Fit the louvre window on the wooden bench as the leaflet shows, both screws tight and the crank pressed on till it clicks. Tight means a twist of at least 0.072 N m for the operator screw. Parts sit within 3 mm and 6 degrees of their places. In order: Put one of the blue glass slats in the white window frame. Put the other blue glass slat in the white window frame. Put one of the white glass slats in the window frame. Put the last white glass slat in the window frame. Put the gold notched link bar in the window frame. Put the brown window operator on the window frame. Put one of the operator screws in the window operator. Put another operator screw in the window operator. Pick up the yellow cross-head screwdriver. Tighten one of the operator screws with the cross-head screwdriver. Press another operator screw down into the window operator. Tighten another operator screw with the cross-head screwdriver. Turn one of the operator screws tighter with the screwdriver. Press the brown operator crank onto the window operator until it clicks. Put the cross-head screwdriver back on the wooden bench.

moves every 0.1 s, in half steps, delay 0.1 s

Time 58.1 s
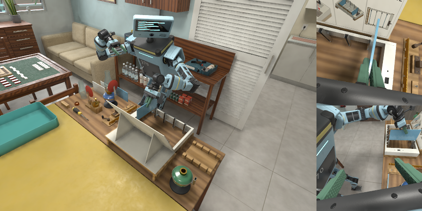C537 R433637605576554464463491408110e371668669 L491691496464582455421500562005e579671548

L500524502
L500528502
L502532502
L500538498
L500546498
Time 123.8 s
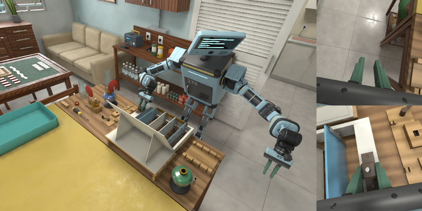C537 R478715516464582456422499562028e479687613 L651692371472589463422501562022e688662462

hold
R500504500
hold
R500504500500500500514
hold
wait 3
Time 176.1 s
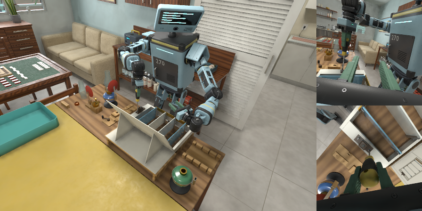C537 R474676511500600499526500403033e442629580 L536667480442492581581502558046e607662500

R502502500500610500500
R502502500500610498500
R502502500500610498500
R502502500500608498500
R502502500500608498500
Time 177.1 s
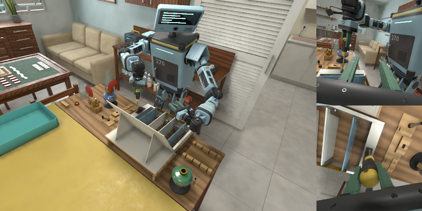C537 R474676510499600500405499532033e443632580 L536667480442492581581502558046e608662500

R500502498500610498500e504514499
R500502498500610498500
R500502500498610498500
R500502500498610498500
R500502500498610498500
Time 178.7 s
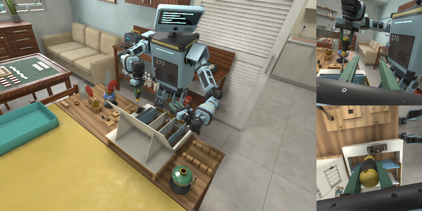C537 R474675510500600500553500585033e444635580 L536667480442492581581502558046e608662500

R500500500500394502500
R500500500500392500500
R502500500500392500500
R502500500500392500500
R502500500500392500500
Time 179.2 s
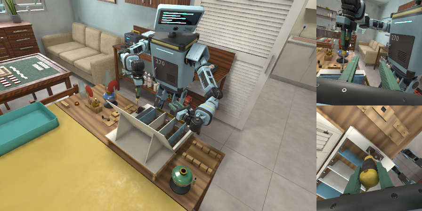C537 R474675510500600499464500593033e444632580 L536667480442492581581502558046e608662500

R500500500500392500500
R500500500500390500500
R502500500500392500500
R502500500500392500500
R502500500500390500500
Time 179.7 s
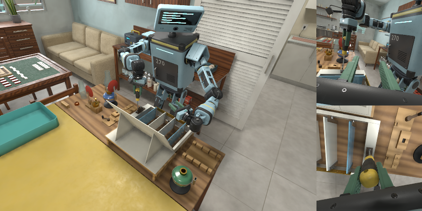C537 R474675510500600499402500518033e443630580 L536667480442492581581502558046e608662500

R500498502500390500500
R500498502500392500500e502502500
R500500502502392500500
R500502502502392502500
R500502500500390500500
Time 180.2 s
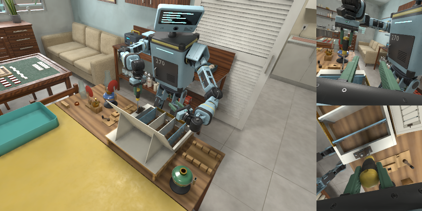C537 R474674510500600499433500425033e443630580 L536667480442492581581502558046e607662501

R500498500500390500500
R498498502500392500500
R498500502500392500500
R498500500502390500500
R498500500502390500500
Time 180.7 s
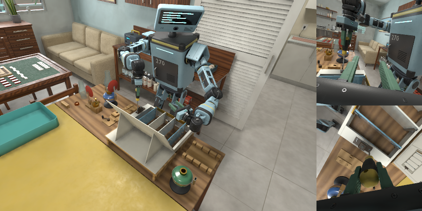C537 R474675511500600499529499404033e442628581 L536667480442492581581502558046e607662501

R500500500500390500500
R500500500500400500500
R500498500500438500500
R500498500500478500500
hold
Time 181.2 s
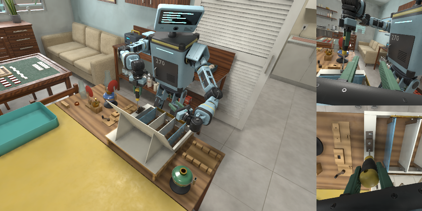C537 R474675511500600500592500462033e442627580 L536667480442492581581502558046e607662501

hold
R498502500
R498504500
R500510500
R500514500500506500500
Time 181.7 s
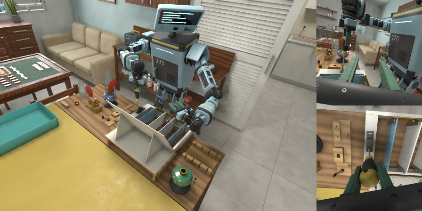C537 R474675511500600500593500464033e442628581 L536667480442492581581502558046e607662501

R500510502500544500500
R500504502500586500500
R502504500500606500500
R502504500500610500500
R502504500500610500500e502514498
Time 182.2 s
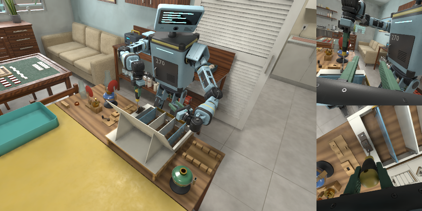C537 R474676511500600499554500416033e442629581 L536667480442492581581502558046e607662501

R500504500500610500500
R500504500500610500500
R500504500500610500500
R502504500500610500500
R502504500500608500500
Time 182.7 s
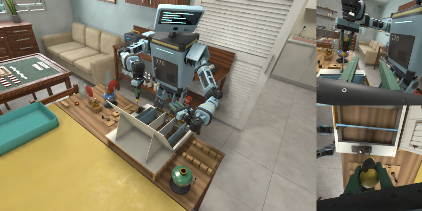C537 R474676510500600499455499411033e443630580 L536667480442492581581502558046e607662501

R500504498500608500500
R500504498500610498500
R500504498498612500500
R500504500498610500500
R500504498498610500500
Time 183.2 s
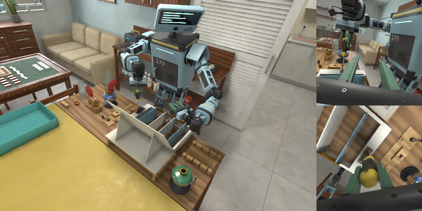C537 R474676510499600499400499491033e443631580 L536667480442492581581502558046e607662501

R498504498500610498500
R498504498500610498500
R500504500498610500500
R500504500498610500500e502516500
R500504500498612500500
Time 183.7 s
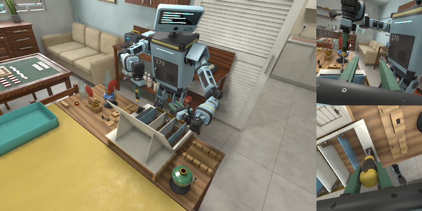C537 R474676510499600499449500586033e444634580 L536667480442492581581502558046e607662501

R498504500500610500500
R498504500500610498500
R498504500498610498500
R500504500498604500500
R500504500500566500500
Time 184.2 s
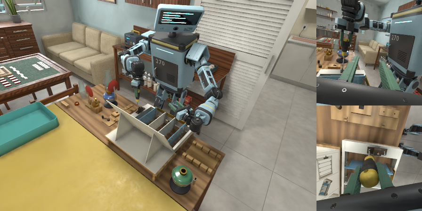C537 R474677510500600499537501593033e444636580 L536667480442492581581502558046e607662501

hold
hold
hold
R500494500
R500486498500492500500
R500486498500456500500
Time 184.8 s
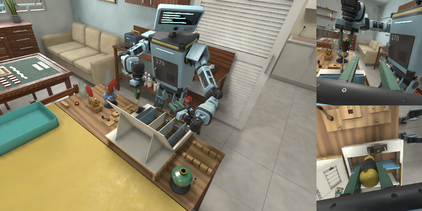C537 R474676510499600500554501584033e444636580 L536667480442492581581502558046e607662501

R500496500500414500500
R500500500500396500500
R500500498500392500500
R500500498500392500500
R500500500500392500500
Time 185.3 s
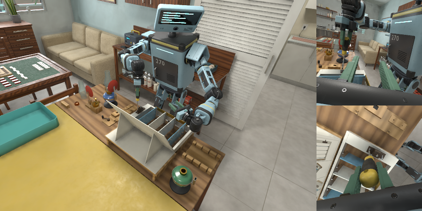C537 R474675510500600499484501599033e444634580 L536667480442492581581502558046e607662501

R502500502500392500500
R502500500500390500500
R502500500500392502500
R502500500500392502500
R502500500502390500500
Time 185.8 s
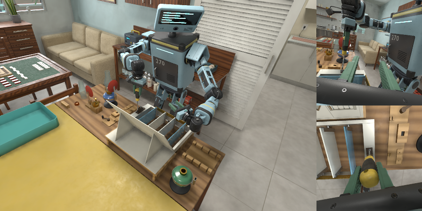C537 R474675510499600499404500528033e443631580 L536667480442492581581502558046e607662501

R500500502502392500500
R502500502500392500500e500502500
R500498502500392500500
R500500502502392500500
R500500502502392500500
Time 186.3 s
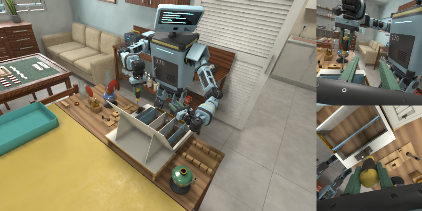C537 R474675510500600499420499440033e443630580 L536667480442492581581502558046e607662501

R500500500500390500500
R500498500500390500500
R498500502502392500500
R498500502502392500500
R498500500500392500500
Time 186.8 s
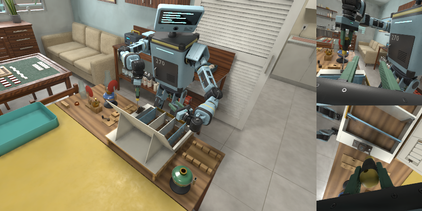C537 R474675511500600500510500400033e443629580 L536667480442492581581502558046e607662501

R500500500500390500500
R498500500502392500500
R498500500502398500500
R500506500500436500500
R500512500
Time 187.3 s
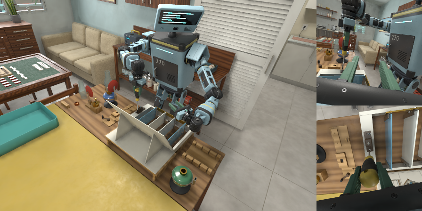C537 R474675511500600500589500455033e442628580 L536667480442492581581502558046e607662501

R500512500500496500500
R500506500500506500500
R500506500500546500500
R500506500500588500500
R500504500500606500500
